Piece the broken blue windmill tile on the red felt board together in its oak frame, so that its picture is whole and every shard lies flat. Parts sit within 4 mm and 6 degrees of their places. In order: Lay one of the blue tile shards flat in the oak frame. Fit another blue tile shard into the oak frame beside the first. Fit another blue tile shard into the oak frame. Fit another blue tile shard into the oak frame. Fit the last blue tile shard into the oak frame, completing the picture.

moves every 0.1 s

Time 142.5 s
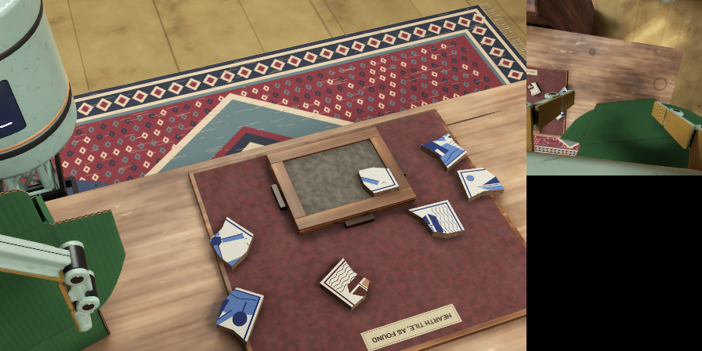C552 R437647313500600500405500469176e407476387

hold
B500500504
B500500516
B500500531
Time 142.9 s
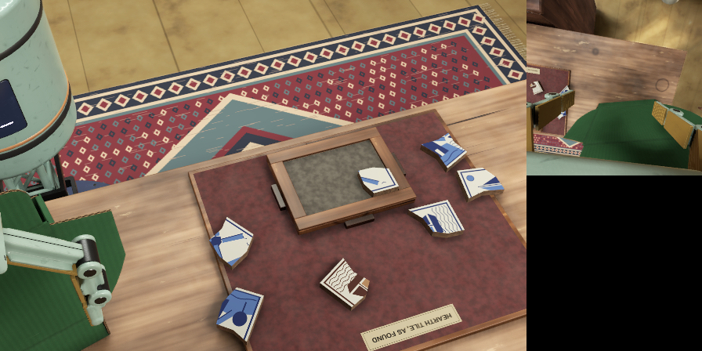C552 R442647315500600500406500466176e409476388

B500500546
B500500558
B500500567
B500500572
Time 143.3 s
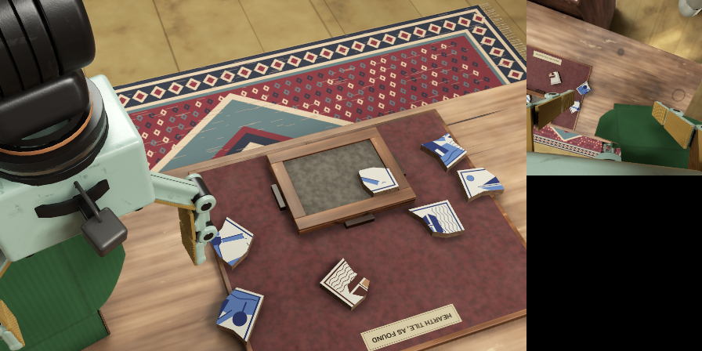C552 R468647329500600500413500450176e422476394

B500500572
B500500569
B500500563
B500500554
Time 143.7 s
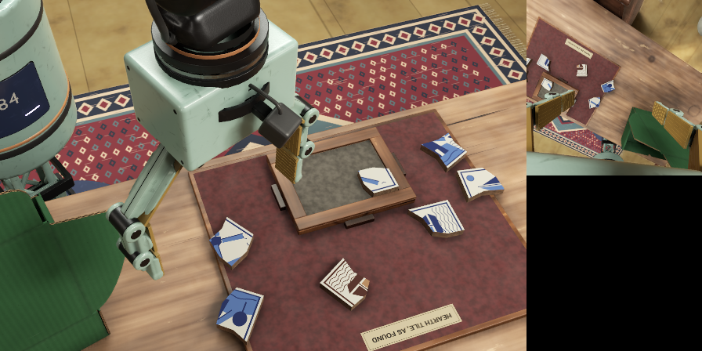C552 R495647351499600499425499434176e437476406

B500500541
B500500527
hold
hold
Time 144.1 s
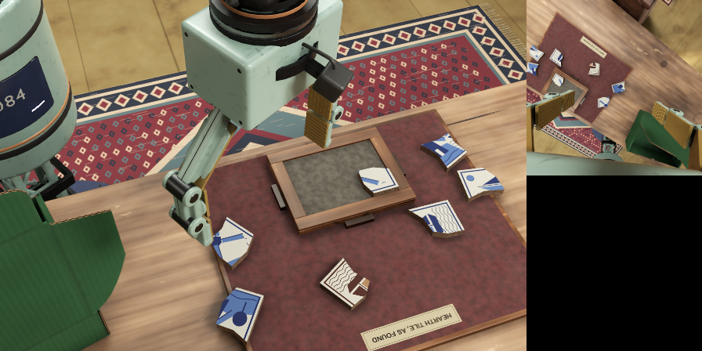C552 R503647359499600499430499429176e443476412

hold
R499508500500505500494 B500500501
R498518500499510501478
R496532499499517500500
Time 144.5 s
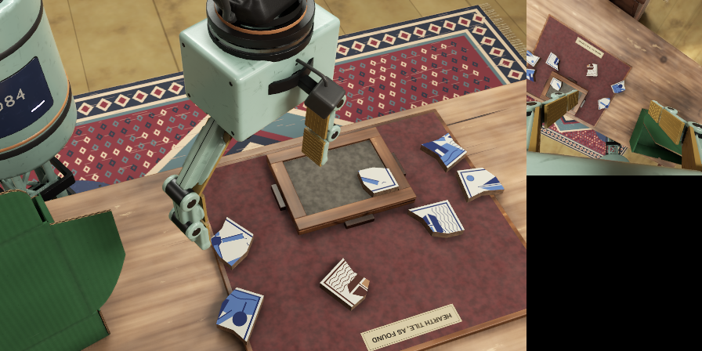C552 R502652359499600499423498436156e444477411

R494541498500523500474
R492547498500527499500
R493549499499528499476
R492549499499528499500
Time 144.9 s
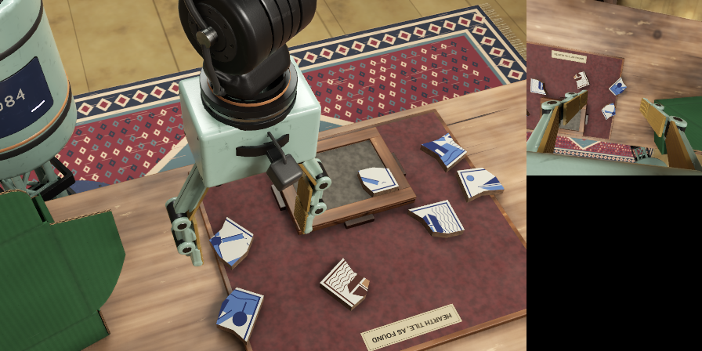C552 R499673359499600500404499472122e453486401

R492550499499528500475
R492551498499529500500
R492549499499528499477
R492547498499527499500
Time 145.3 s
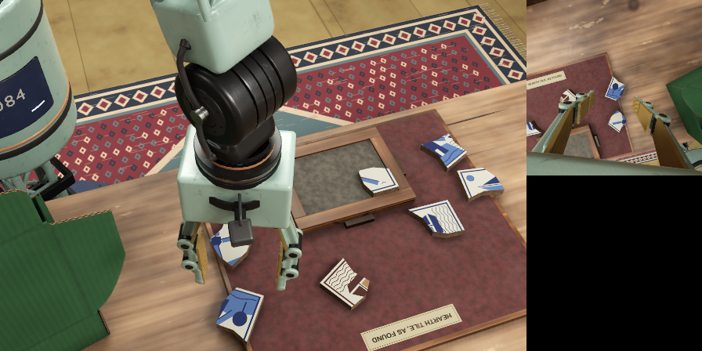C552 R495694358499600500401499514090e463499390

R494545498499524499500
R496536500499514499500
R498525500499505500500
R499512500499501500500
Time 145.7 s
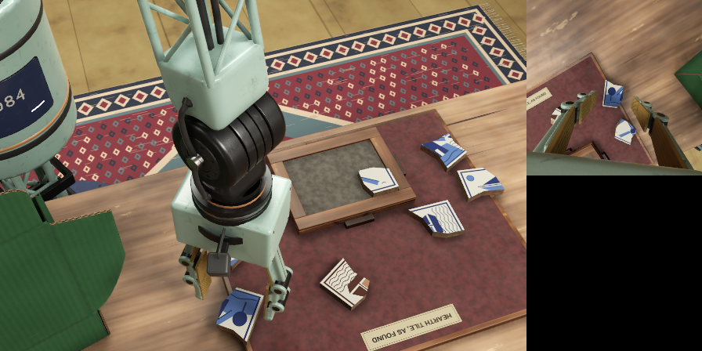C552 R494708357499600500405499533090e470510382

hold
hold
hold
R501506499500500500481
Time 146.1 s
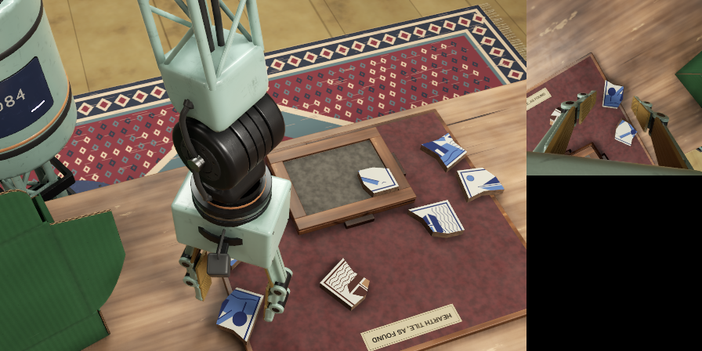C552 R494709357499600499405499533089e470511381

R501511499
R501514499
R500512499
R499510499500500499500
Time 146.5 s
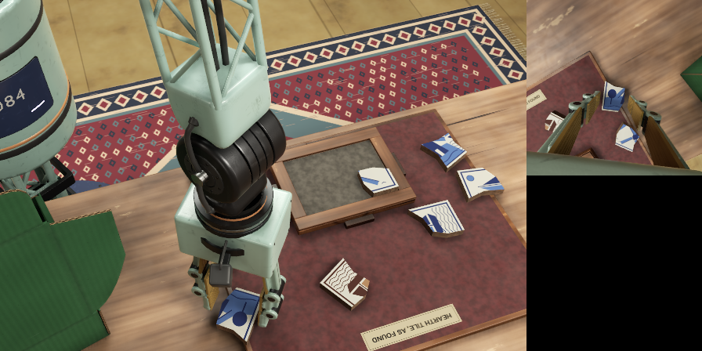C552 R494714357499600499406499533071e473515379

R500508499
R500504500
hold
hold
R500499500500500500475
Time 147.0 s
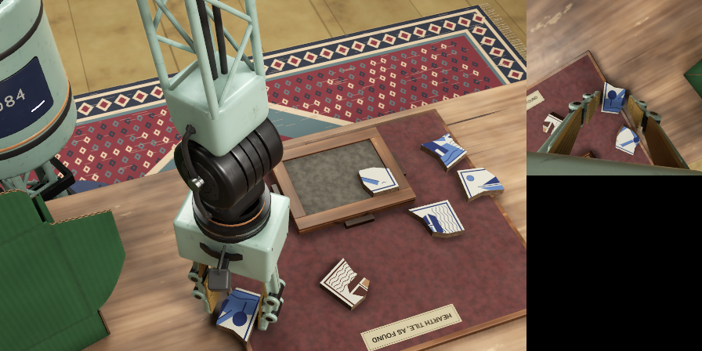C552 R494716357500600499406500533071e473517378

hold
R500500500
hold
hold
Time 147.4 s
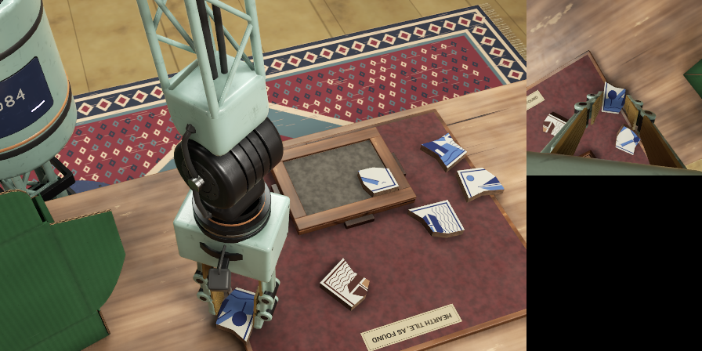C552 R494716357500600499406500533054e473517378

hold
hold
hold
R500491500
R500482501
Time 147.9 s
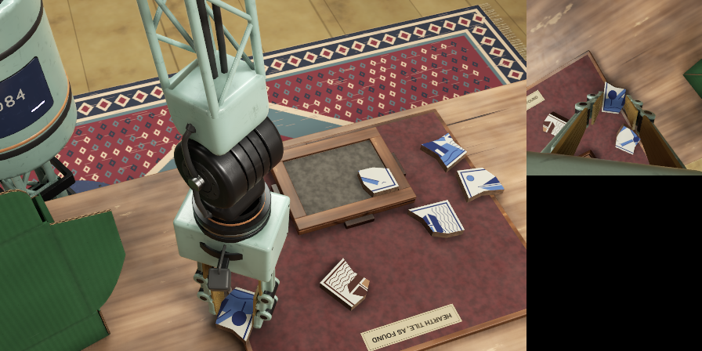C552 R494715357500600499406500533054e473516378

R501474502500499500500
R504473505
R512476516501496501500
R521483529500492501500
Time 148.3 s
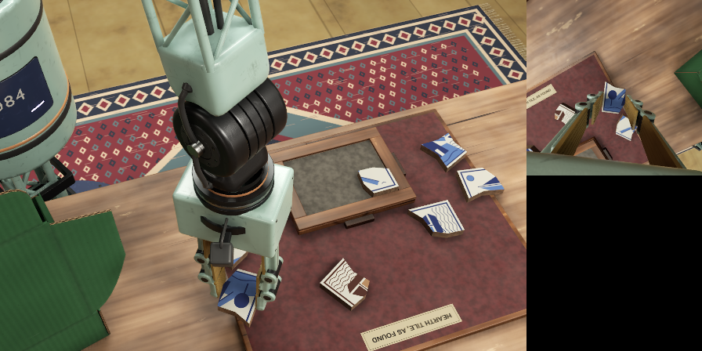C552 R496703360500600499405500530054e469507385

R528493538500490501500
R531499542500490500500
R532501543501489499500
R532500544502489499500
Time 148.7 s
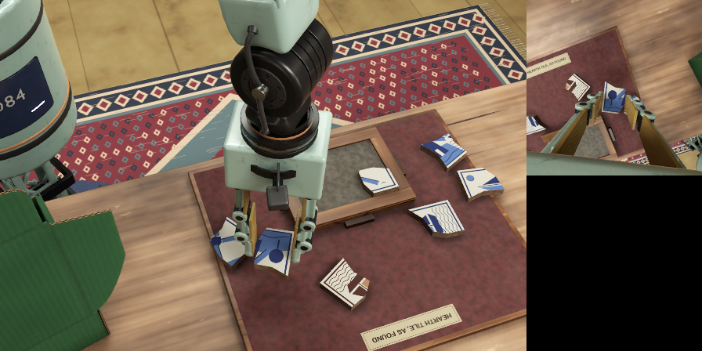C552 R509702377498600498401499515054e479505400

R532500544502489499500
R532500544502489499500
R532501544502489499500
R531501544502489499500
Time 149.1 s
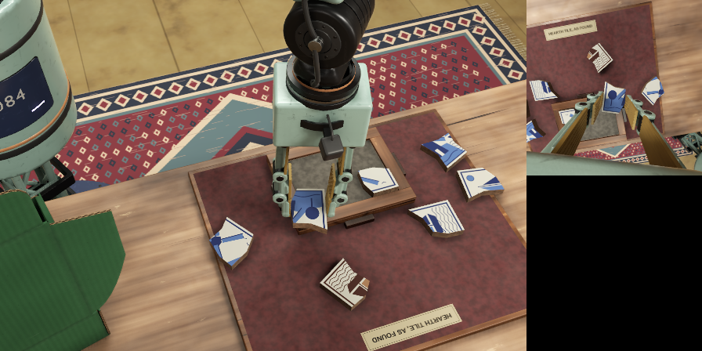C552 R523702396499600498400499499054e488506415

R532501544501489499500
R532500544501489499500
R532501544502489499500
R532501543502489499500
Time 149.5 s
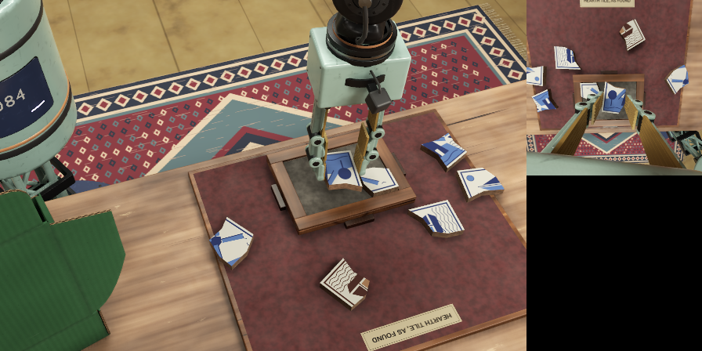C552 R536702415498600498402498482054e496508430

R530502541502489499500
R526503536502491499500
R516510522502494499500
R507515508
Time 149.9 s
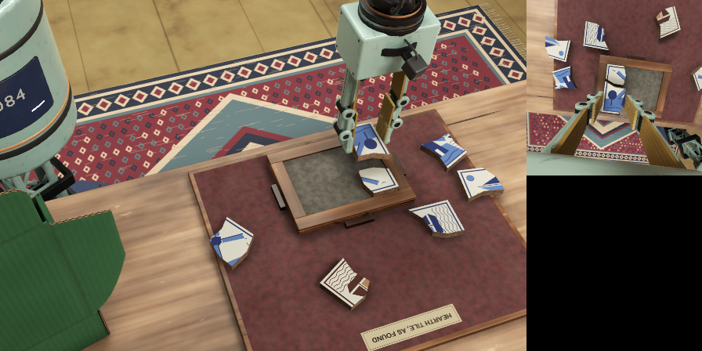C552 R547704429498600498405497469054e502511440

R501512501
hold
R499500499500500499500
hold
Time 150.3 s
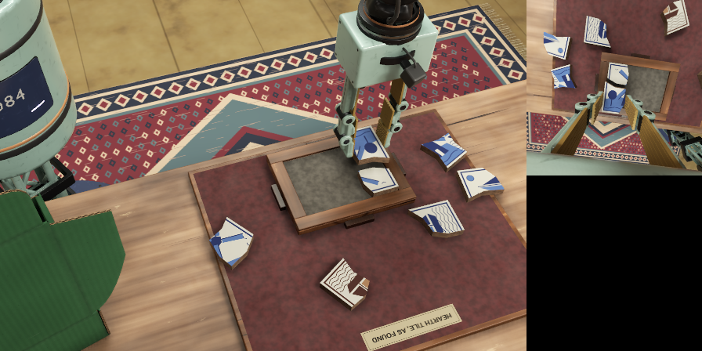C552 R547707429500600500405499469054e503513439

R500500500
hold
R500501498
R499502497
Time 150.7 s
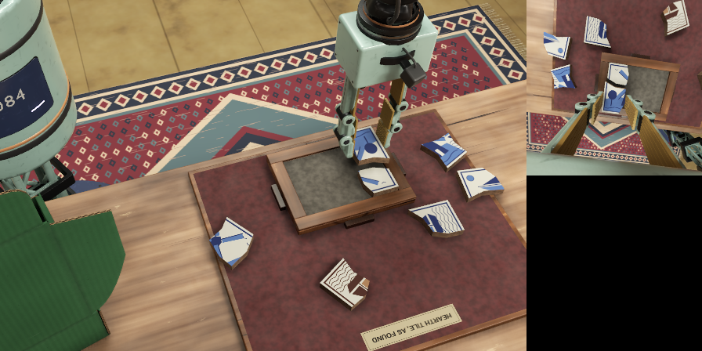C552 R547707429499600499405499469054e503514439

R499503497
R499504499
R500505499
R500505498
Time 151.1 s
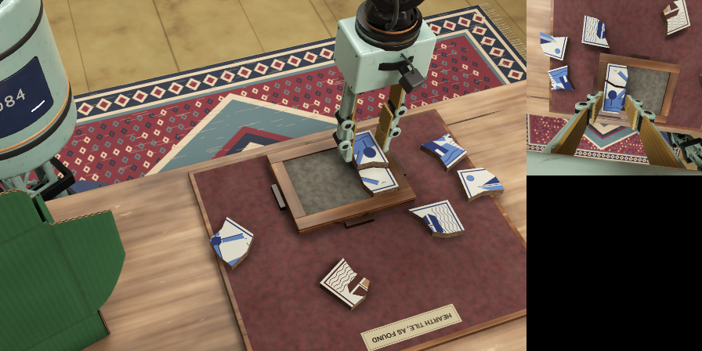C552 R547709428499600500405499469054e504515438

R500504498
R500504499
R500503500
R500503501
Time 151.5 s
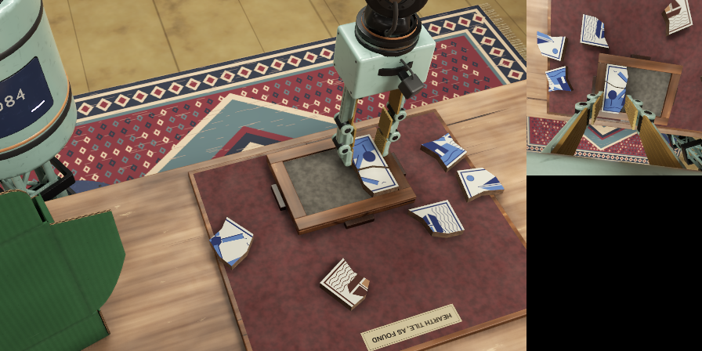C552 R547711428499600500405499469054e505516438

R500503501
R500503501
R500500500
hold
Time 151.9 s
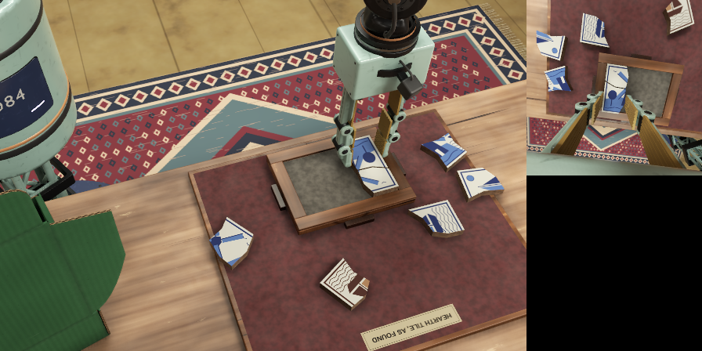C552 R547712428500600499405500469054e505517438

hold
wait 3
R500500500500500500510
R500500501
hold
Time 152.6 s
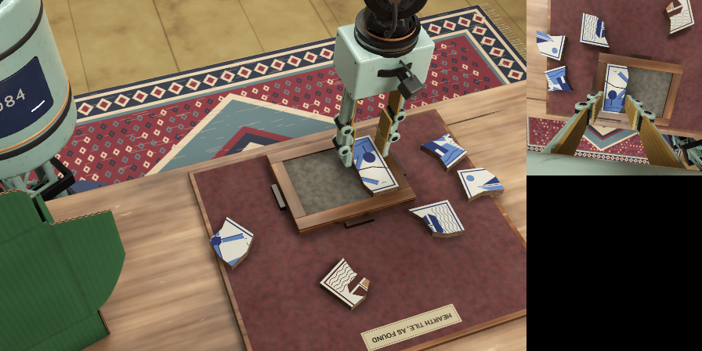C552 R547712428500600499405499469054e505517438

hold
hold
hold
hold
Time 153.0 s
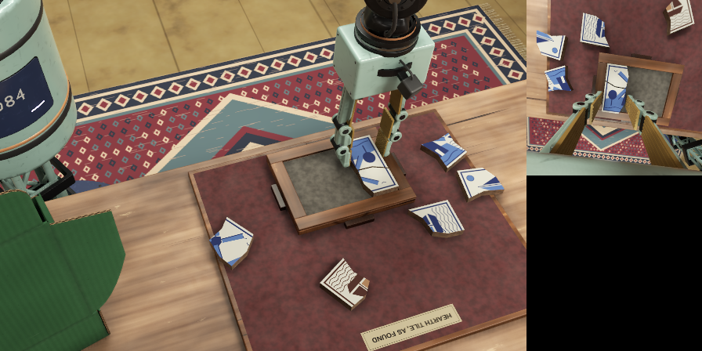C552 R547712428500600499405499469064e506517438

hold
hold
R500495500
R500488500500501500503
R505482501500505500500
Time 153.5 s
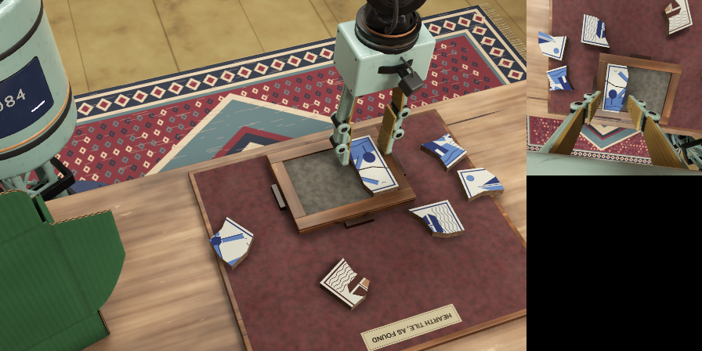C552 R547709428500600499405499469067e504515438

R514480502500511500506
R525485504500520500500
R534493506500529500506
R539500508500533500500
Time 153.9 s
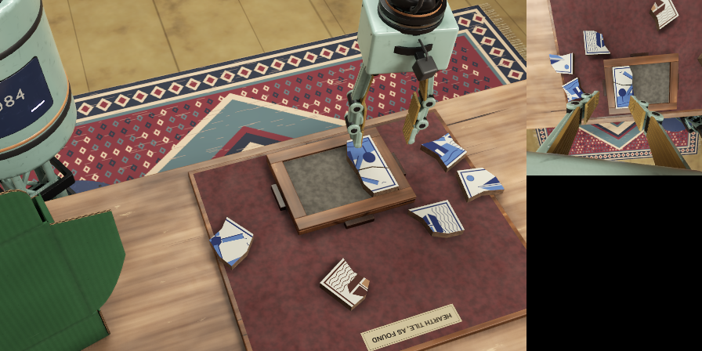C552 R556703430500600499400500498079e504514441

R541502508500534500506
R540502508500534499500
R540502507500534498506
R540503507500534498500
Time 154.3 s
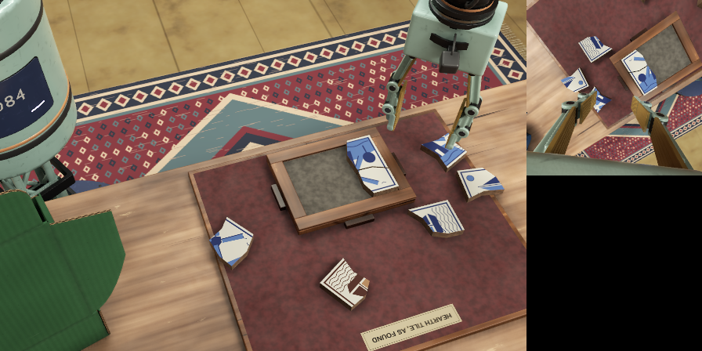C552 R573704433498600500412498547091e510521444

R540503507500533498500
R529509506500524498500
R514515503500512498500
R503514500500504498500
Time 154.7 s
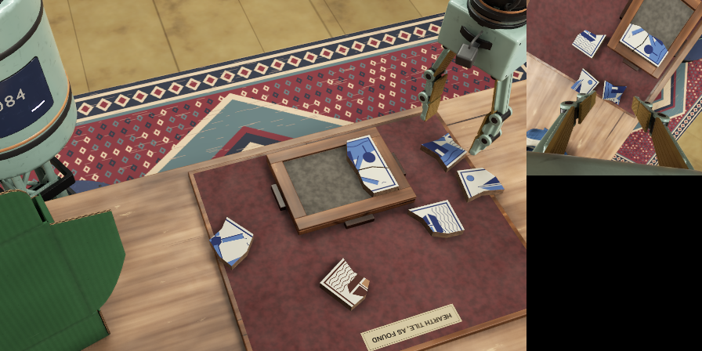C552 R586707435498600500434499575091e516529446

R500507499
hold
hold
R500501500500499499481
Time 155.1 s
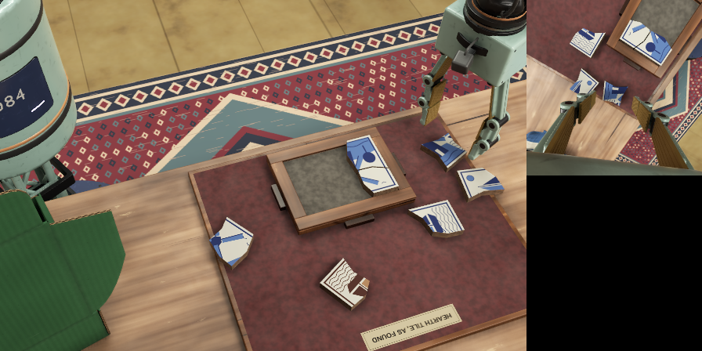C552 R586709435499600500434500575091e516530446

R501505501
R502510501
R503514500
R502513500
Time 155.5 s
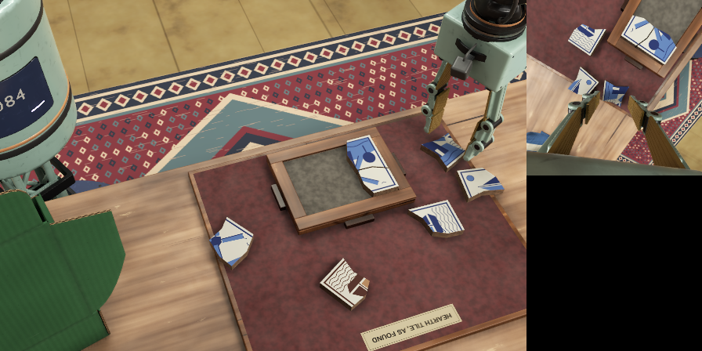C552 R586713435500600500434500575072e518533446

R500510500
R500507500
hold
hold
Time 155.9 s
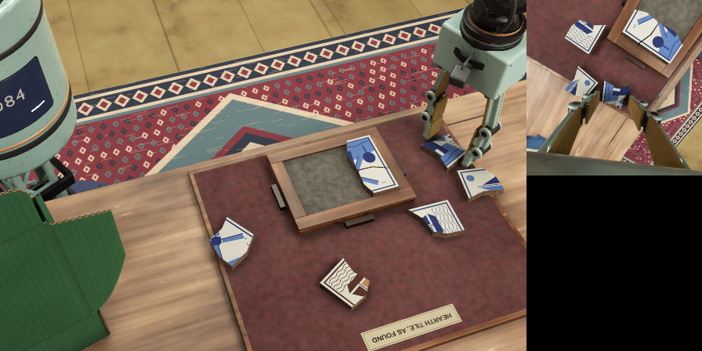C552 R587716435500600500434500575072e519535446

R500500500500500500474
hold
hold
hold
